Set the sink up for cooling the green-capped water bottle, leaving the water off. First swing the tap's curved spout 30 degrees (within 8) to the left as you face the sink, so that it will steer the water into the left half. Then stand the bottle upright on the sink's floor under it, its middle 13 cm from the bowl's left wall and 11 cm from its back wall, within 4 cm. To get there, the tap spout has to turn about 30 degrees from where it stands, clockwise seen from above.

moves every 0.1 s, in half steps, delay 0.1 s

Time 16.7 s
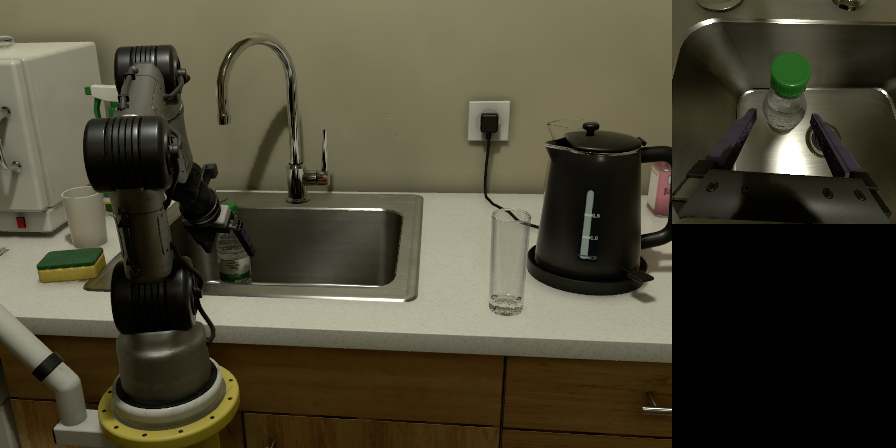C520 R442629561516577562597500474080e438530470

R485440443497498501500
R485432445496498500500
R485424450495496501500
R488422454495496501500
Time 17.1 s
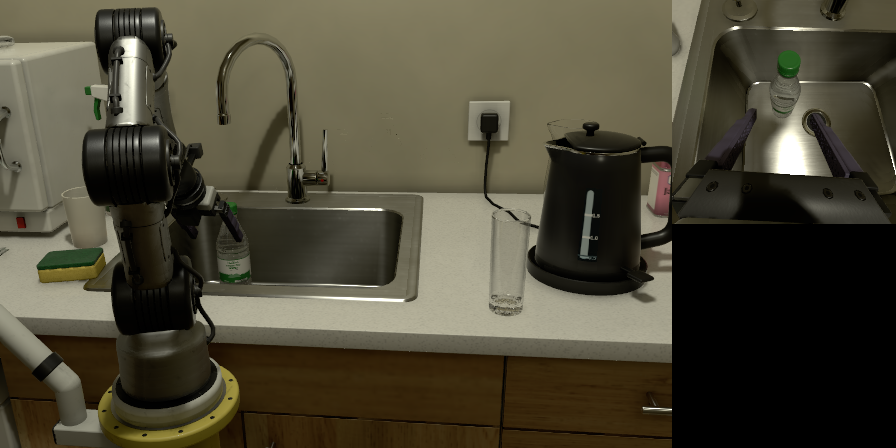C520 R439615548515578561597500476080e438517457

R489428459495496501500
R489438466493496500500
R493454475
R496468484497498501500
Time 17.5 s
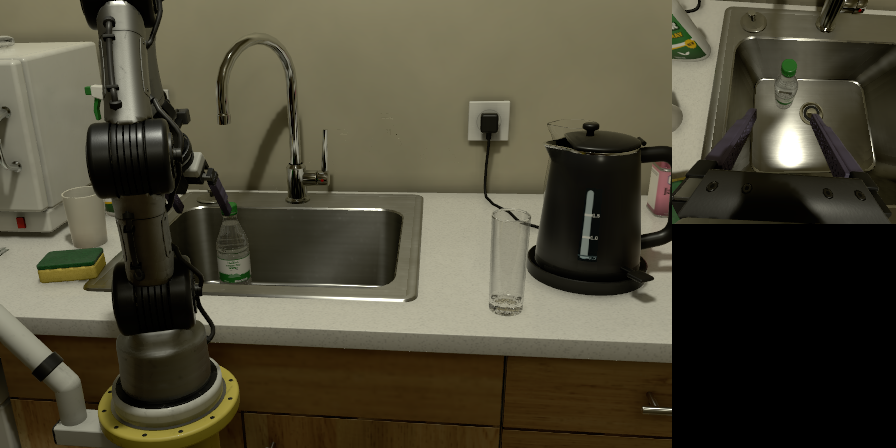C520 R436599539513580559598500479080e439504446

R497484494
R498496499
hold
R500500500
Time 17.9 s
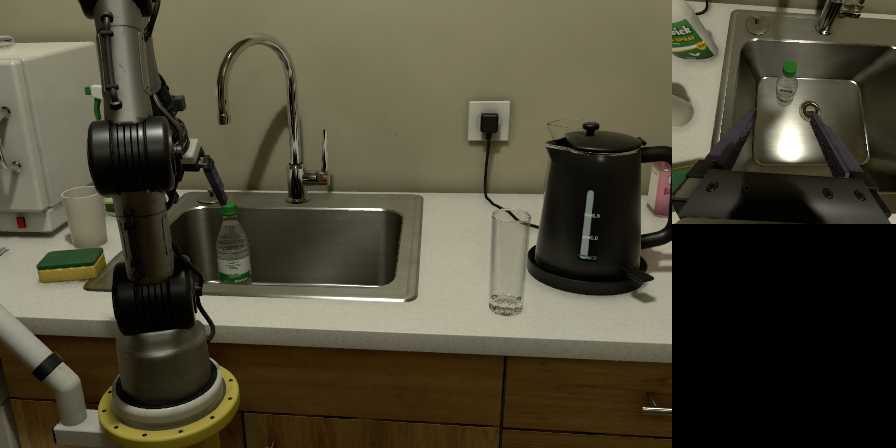C520 R435595536512581558598500480080e440502442

hold
hold
hold
hold
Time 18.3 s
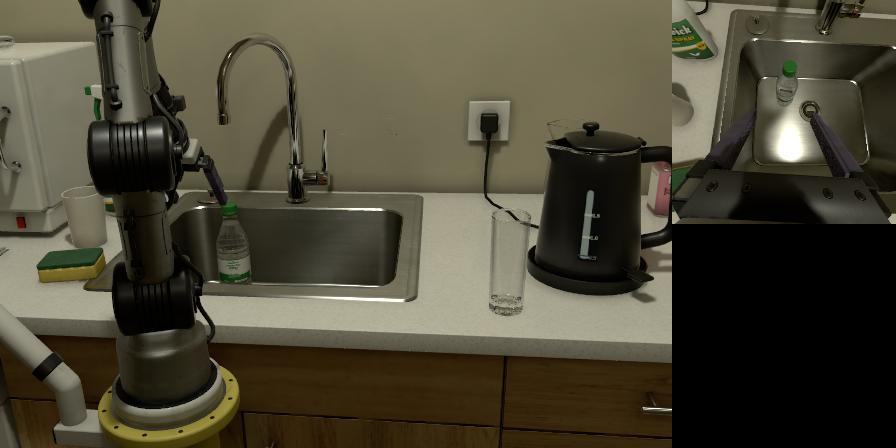C520 R435595536512581558598500480080e440502442

hold
hold
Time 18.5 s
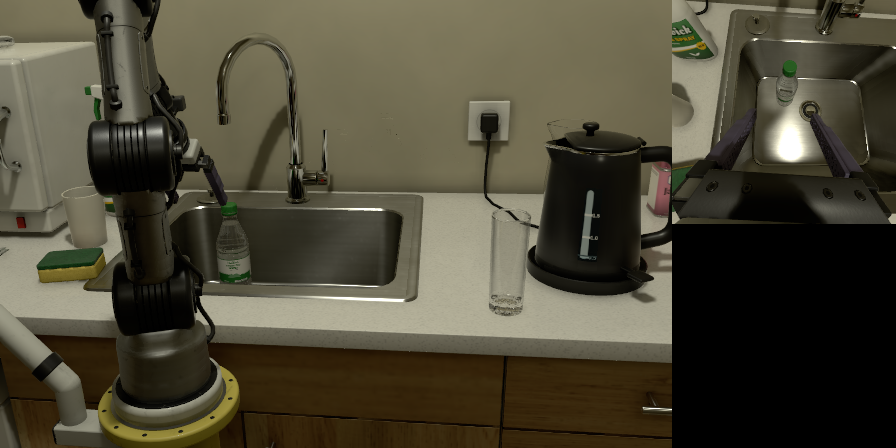C520 R435595536512581558598500480080e440502442

hold
hold
hold
hold
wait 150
done
